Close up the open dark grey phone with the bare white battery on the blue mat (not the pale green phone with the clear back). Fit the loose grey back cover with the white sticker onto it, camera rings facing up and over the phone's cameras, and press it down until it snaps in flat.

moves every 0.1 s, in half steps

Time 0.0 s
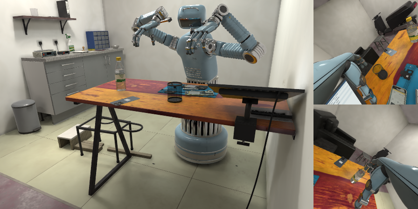C520 R484521593500600500424500435108t516523626i525655627m507655627r489656622l472656603e468492678 L554529526500600500576500565108t516477626i525345627m507345627r489344622l472344603e636535542

Rt501501500i500498500
Rt499509502i500496500
Rt496509502i500496500
Rt495516503i500495500
Rt496516502i500495500
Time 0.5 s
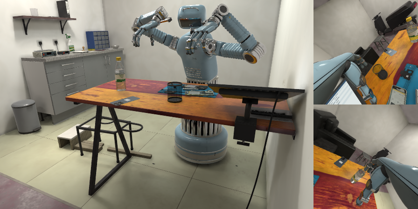C520 R484521593500600500424500435104t513533629i525650627m507655627r489656622l472656603e468492678 L554529526500600500576500565108t516477626i525345627m507345627r489344622l472344603e636536542

Rt498516502i500495500
Rt500515501i500495500
Rt501515500i500497500
Rt502514500
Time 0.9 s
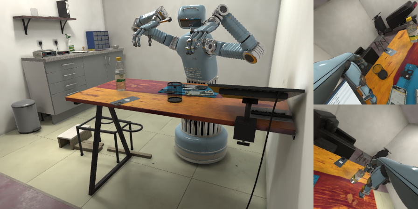C520 R484521593500600500424500435081t512553630i525644627m507655627r489656622l472656603e468492678 L554529526500600500576500565108t516477626i525345627m507345627r489344622l472344603e636536542

Rt502512499
Rt502512499
Rt503515498
Rt502514497
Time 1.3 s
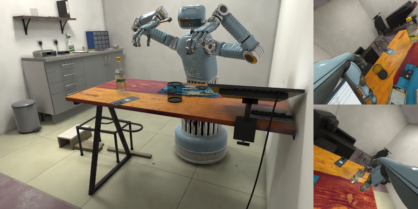C520 R484521593500600500424500435065t514568629i525644627m507655627r489656622l472656603e468492678 L554529526500600500576500565108t516477626i525345627m507345627r489344622l472344603e636536542

Rt502512497
R500504492
R503512480500498500500
R504522462500496500500
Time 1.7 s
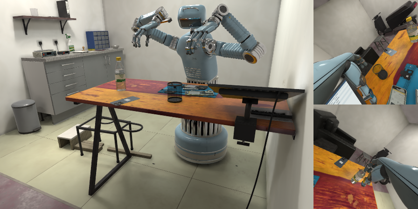C520 R484522591500600500424500435053t516580626i525644627m507655627r489656622l472656603e468492676 L554529526500600500576500565108t516477626i525345627m507345627r489344622l472344603e636536542

R505530448500494500500
R503540432500494500500
R502550418498492500500
R500556412498492500500
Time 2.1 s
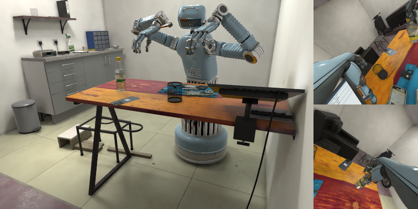C520 R484531576500600500428501431053t516581626i525644627m507655627r489656622l472656603e468497664 L554529526500600500576500565108t516477626i525345627m507345627r489344622l472344603e636535542

R496560412498492500500
R492562414498490500500
R488564415498490502500
R484564417496490502500 L500498502
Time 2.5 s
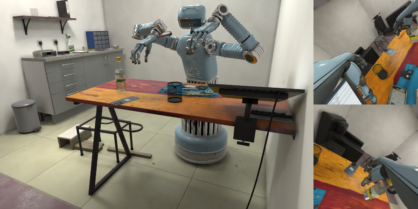C520 R483544557500600501432501426053t516581626i525644627m507655627r489656622l472656603e470505651 L554529526500600500576500565108t516477626i525345627m507345627r489344622l472344603e636535542

R480566417496490500500
R474568421498490500500
R468570424498490500500
R463570428496490500500
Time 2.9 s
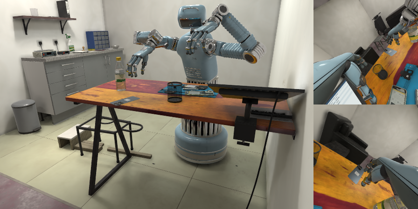C520 R477559540501600501438501421053t516581626i525644627m507655627r489656622l472656603e472515641 L554529526500600500576500565108t516477626i525345627m507345627r489344622l472344603e636535542

R459570432496488502500
R459566442496490502500
R460556454496492500500
R468542464496494500500
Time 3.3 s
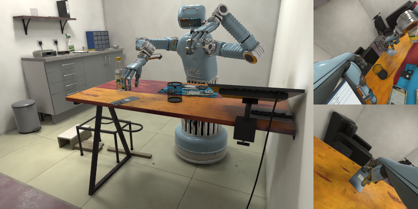C520 R469574527501600500445501417053t516581626i525644627m507655627r489656622l472656603e476525634 L554529526500600500576500565108t516477626i525345627m507345627r489344622l472344603e636535542

R475532475498496502500
R485518485
R492506496
R498500500498500500500
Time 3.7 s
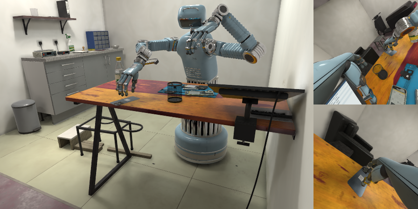C520 R465578523500600500446500416053t516581626i525644627m507655627r489656622l472656603e478528631 L554529526500600500576500565108t516477626i525345627m507345627r489344622l472344603e636535542

R500498502
hold
R500506500
R500518500
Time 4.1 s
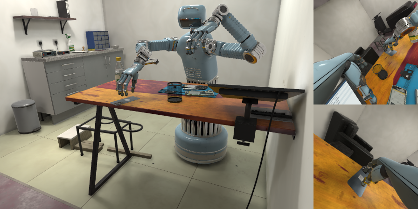C520 R465579523501600499446500416053t516581626i525644627m507655627r489656622l472656603e478528631 L554529526500600500576500565108t516477626i525345627m507345627r489344622l472344603e636535542

R500526500
R500528500
R500522502
R500514502
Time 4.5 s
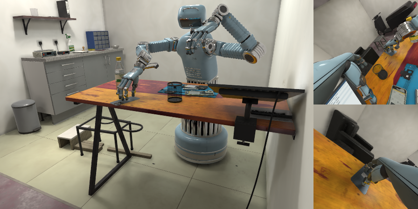C520 R465584523501600499446500416053t516581626i525644627m507655627r489656622l472656603e478531631 L554529526500600500576500565108t516477626i525345627m507345627r489344622l472344603e636535542

R500506500
hold
hold
hold
R500502504
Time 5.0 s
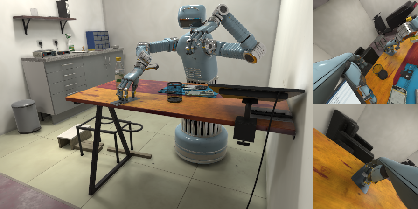C520 R465585523500600499446499416053t516581626i525644627m507656627r489656622l472656603e478532631 L554529526500600500576500565108t516477626i525345627m507345627r489344622l472344603e636535542

R503502512500496500500
R509502524500492500500t500498501
R512502539500488500500t499495501
R516502549500486498500t499493502
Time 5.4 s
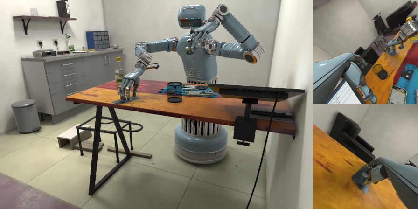C520 R466585526500600498450499414053t516580626i525644627m507655627r489656622l472656603e474531636 L554529526500600500576500565108t516477626i525345627m507345627r489344622l472344603e636535542

R519502555502484498500
R519504555502482500500t500495501
R519504555502482500500t501500500
R519504555502484498500t501504499
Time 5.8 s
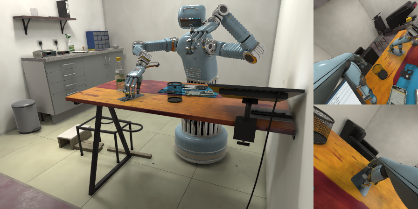C520 R471585539500600498462499407059t516574628i525644627m507655627r489656622l472656603e467530648 L554529526500600500576500565108t516477626i525345627m507345627r489344622l472344603e636535542

R519504553500484498500t501507498
R518504551500484500500t501508497
R514504543502486500500t500507498
R510502533502490498500t499502499
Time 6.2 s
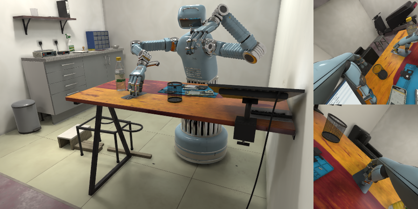C520 R474586549500600498473498404050t517583625i525644627m506656627r489656622l472656603e463529659 L554529526500600500576500565108t516477626i525345627m507345627r489344622l472344603e636535542

R507500518502494498500t499497501
Rt500497501i500499500
Rt500497501
hold
hold
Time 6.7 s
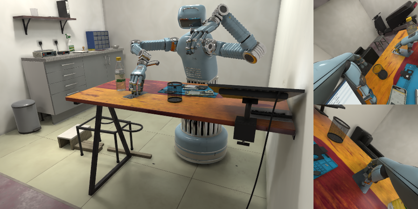C520 R475585551501600499475499403053t516581626i525643627m506656627r489656622l472656603e462529661 L554529526500600500576500565108t516477626i525345627m507345627r489344622l472344603e636535542

R500496500
R500490500500502500500
R500480496500510506500t500499500
R498472490500520510500
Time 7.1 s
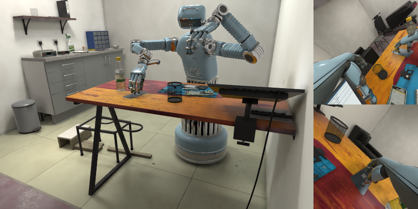C520 R475583551498600499470498405053t516580626i525643627m506655627r489656622l472656603e463528660 L554529526500600500576500565108t516477626i525345627m507345627r489344622l472344603e636535542

R497472482499526512500
R493476472499526514500t500499501
R490478461499524514500
R488482453501524514500
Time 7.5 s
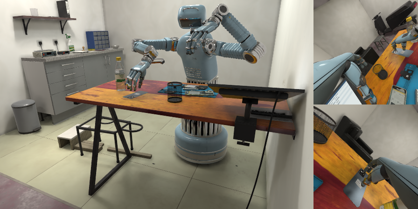C520 R473578544489599500452495412054t516579626i525643627m506655627r489656622l472656603e466526650 L554529526500600500576500565108t516477626i525345627m507345627r489344622l472344603e636535542

R483486443501526514500t500501500
R481492437501524512500
R483496445502518510500
R488496461502512508500t500501500
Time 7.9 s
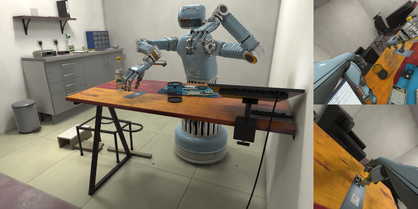C520 R468576532481598505439492421053t516580626i525643627m506655627r489656622l472656603e476526634 L554529526500600500576500565108t516477626i525345627m507345627r489344622l472344603e636535542

R493498480500506506500
hold
hold
hold
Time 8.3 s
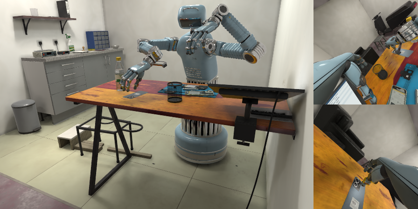C520 R468576530479598505438491422053t516580626i525643627m506655627r489656622l472656603e479526631 L554529526500600500576500565108t516477626i525345627m507345627r489344622l472344603e636535542

R494506504500506500500
R486512505500512500500
R484524505500516500500
R486534505498518500500
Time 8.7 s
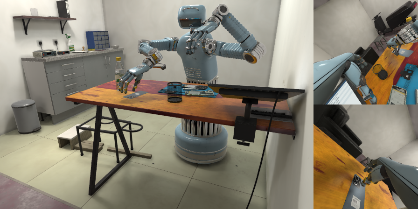C520 R465580531480598507431491428053t516580626i525643627m506655627r489656622l472656603e480528629 L554529526500600500576500565108t516477626i525345627m507345627r489344622l472344603e636535542

R492534504500514500500
R498526502500510500500
R500514500
R500508500
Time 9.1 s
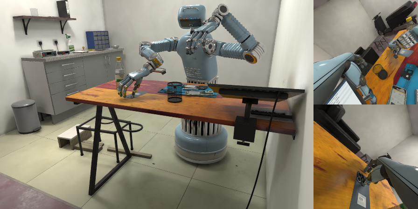C520 R464585531481598508426491433053t516580626i525643627m506655627r489656622l472656603e482531627 L554529526500600500576500565108t516477626i525345627m507345627r489344622l472344603e636535542

R500504500
hold
Rt501499500
Rt501497501
R500502502t501495502i500494501
Rt501497501i502490502
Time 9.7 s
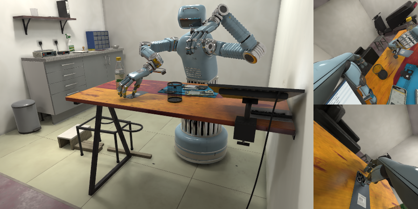C520 R464585531480598508426490433053t516580626i525642627m506655627r489656622l472656603e482531627 L554529526500600500576500565108t516477626i525345627m507345627r489344622l472344603e636535542

Rt501499500i503490502
Rt501503499i503490501
Rt501506498i502490501
Rt500506498i500490500
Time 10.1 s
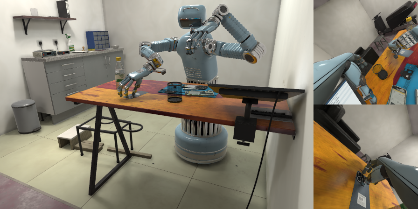C520 R464585531481598508426491433044t517582626i528628629m506655627r489656622l472656603e482531627 L554529526500600500576500565108t516477626i525345627m507345627r489344622l472344603e636535542

Rt500505498i499490500
Rt498497501i499490500
Rt498491503
Rt498489503
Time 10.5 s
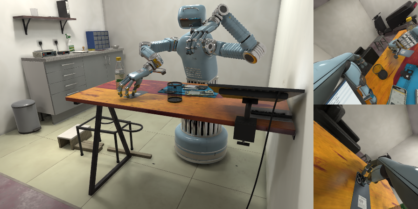C520 R464585531480598507426490433042t516581626i528623629m506655627r489656622l472656603e482531627 L554529526500600500576500565108t516477626i525345627m507345627r489344622l472344603e636535542

Rt499488503i500494500
Rt501494501i500496499
Rt503500500
Rt505509498i500498500
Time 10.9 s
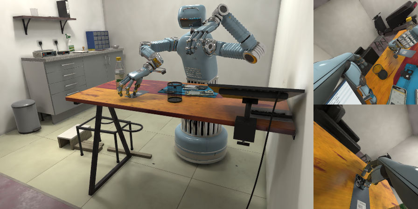C520 R464585531481598508426491433047t515572628i528615629m506655627r489656622l472656603e482531627 L554529526500600500576500565108t516477626i525345627m507345627r489344622l472344603e636535542

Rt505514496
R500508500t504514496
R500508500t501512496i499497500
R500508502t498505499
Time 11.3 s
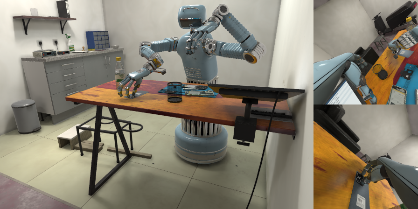C520 R464585531480598507426490433040t518582626i529621629m506655627r489656622l472656603e482531627 L554529526500600500576500565108t516477626i525345627m507345627r489344622l472344603e636535542

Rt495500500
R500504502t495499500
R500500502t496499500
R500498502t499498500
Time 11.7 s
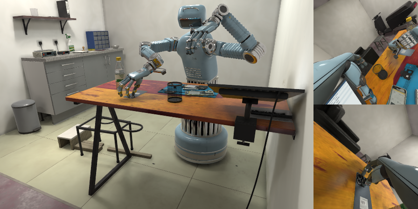C520 R464585531480598507426490433041t513579626i528618629m506655627r489656622l472656603e482531627 L554529526500600500576500565108t516477626i525345627m507345627r489344622l472344603e636535542

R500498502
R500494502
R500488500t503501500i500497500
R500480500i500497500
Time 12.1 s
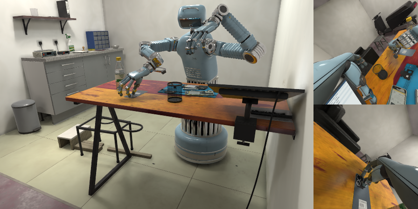C520 R464584531481598508426491433040t513578626i527613629m506655627r489656622l472656603e482531627 L554529526500600500576500565108t516477626i525345627m507345627r489344622l472344603e636535542

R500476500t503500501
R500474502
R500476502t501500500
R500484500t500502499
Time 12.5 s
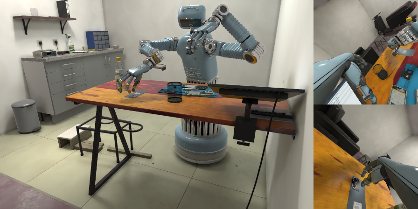C520 R464579531481598508426491433039t516578627i527611629m506655627r489656622l472656603e482528627 L554529526500600500576500565108t516477626i525345627m507345627r489344622l472344603e636535542

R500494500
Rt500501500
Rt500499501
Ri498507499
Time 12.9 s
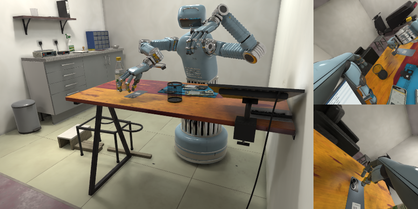C520 R464578531481598508426491433037t516580626i527611629m506655627r489656622l472656603e482527627 L554529526500600500576500565108t516477626i525345627m507345627r489344622l472344603e636535542

Rt500501500i499510501
Rt500501500i498510501
Ri498510500
Ri498510499
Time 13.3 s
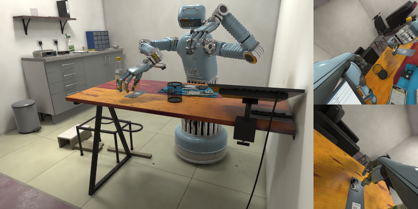C520 R464578531481598508426491433042t516580626i525623630m506655627r489656622l472656603e482527627 L554529526500600500576500565108t516477626i525345627m507345627r489344622l472344603e636535542

Ri499510499
Ri500510499
Ri501510499
Ri501510498
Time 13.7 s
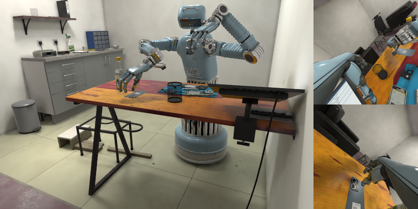C520 R464578531481598508426491433049t516581626i524636629m506655627r489656622l472656603e482527627 L554529526500600500576500565108t516477626i525345627m507345627r489344622l472344603e636535542

Ri501508499
hold
hold
hold
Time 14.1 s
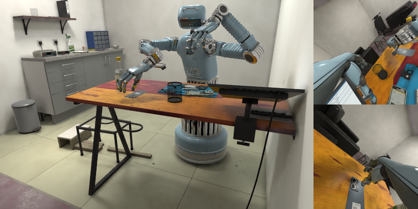C520 R464578531481598508426491433053t516581626i525644628m506655627r489656622l472656603e482527627 L554529526500600500576500565108t516477626i525345627m507345627r489344622l472344603e636535542

R504502506500496500500
R506508510500492500500
R505518512500488500500
R506526510498486500500
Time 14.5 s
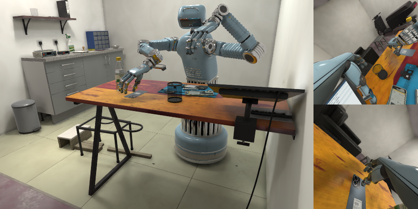C520 R465581533480598506431490428053t516580626i525644628m506655627r489656622l472656603e479528630 L554529526500600500576500565108t516477626i525345627m507345627r489344622l472344603e636535542

R506526508498488500500
R502520504500492502500
R502514502
R502510502
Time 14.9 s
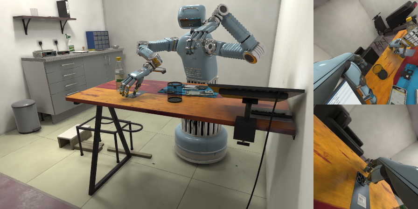C520 R466585534479598505435489425053t516581626i525644628m506655627r489656622l472656603e477530632 L554529526500600500576500565108t516477626i525345627m507345627r489344622l472344603e636535542

hold
hold
Rt500498501
Rt500496501
Rt500495501i500495500
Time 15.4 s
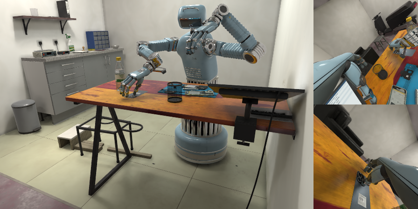C520 R466585534479598505435489425054t516580626i525644628m506655627r489656622l472656603e477530632 L554529526500600500576500565108t516477626i525345627m507345627r489344622l472344603e636535542

Rt500497501i501490502
Rt501498501i503490502
Rt501500500i503490501
Rt501502499i502490501
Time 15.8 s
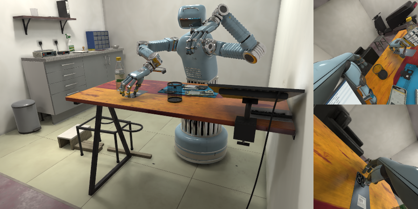C520 R466585534479598505435489425050t516578627i528632629m506655627r489656622l472656603e477530632 L554529526500600500576500565108t516477626i525345627m507345627r489344622l472344603e636535542

Rt502504499i500490501
Rt501503499i499490500
R500502500t500501500i499490500
Rt499498501i499490500
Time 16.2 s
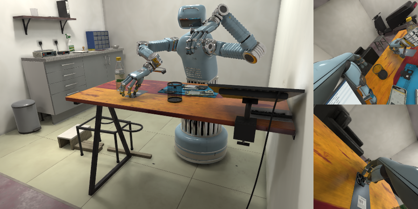C520 R466585534479598505435489425043t516580626i528622630m506655627r489656622l472656603e477530632 L554529526500600500576500565108t516477626i525345627m507345627r489344622l472344603e636535542

Ri499490499
Rt499498500i499490499
Rt499498500i499490499
Rt500498501i499491499
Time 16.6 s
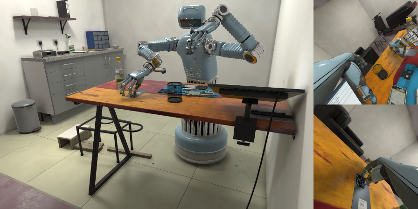C520 R466585534479598505435489425043t515575627i527613629m506655627r489656622l472656603e477530632 L554529526500600500576500565108t516477626i525345627m507345627r489344622l472344603e636535542

Rt501498501i498491499
R500506502
Rt503509498i498492498
R500510502t504515496
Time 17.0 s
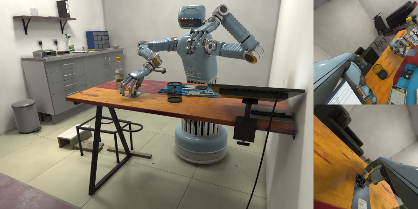C520 R466585534479598505435489425039t515575627i525606628m506655627r489656622l472656603e477530632 L554529526500600500576500565108t516477626i525345627m507345627r489344622l472344603e636535542

Rt505515495i500497499
R500504500t504512495i500497500
R500500502t501503499
R500498502t499498501
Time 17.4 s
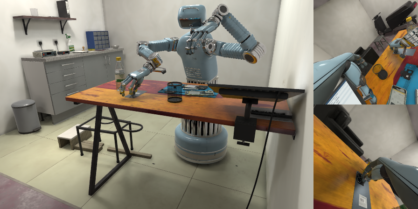C520 R466585534479598505435489425023t519590623i525603627m506655627r489656622l472656603e477530632 L554529526500600500576500565108t516477626i525345627m507345627r489344622l472344603e636535542

Rt498497501
R500494500t498494502i499497499
R500488500t498494502i499496499
R500480500t499496501i499496499
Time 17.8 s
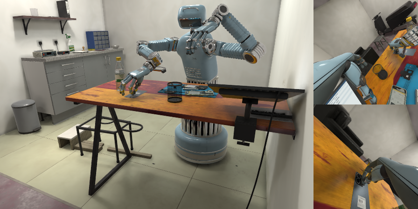C520 R466583534479598505435490425029t517582625i524599626m506655627r489656622l472656603e477530632 L554529526500600500576500565108t516477626i525345627m507345627r489344622l472344603e636535542

R500474500t499497501
R500472500
R500476502t499498501
R498486502t500499500
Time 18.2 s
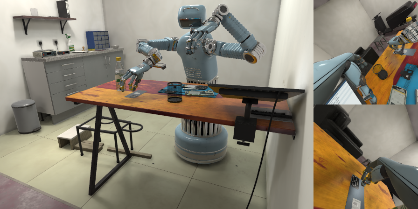C520 R466578534479598505435489425030t516580626i524598626m506655627r489656622l472656603e477527633 L554529526500600500576500565108t516477626i525345627m507345627r489344622l472344603e636535542

hold
Rt500501500
Rt500501500
Rt500500501i501507501
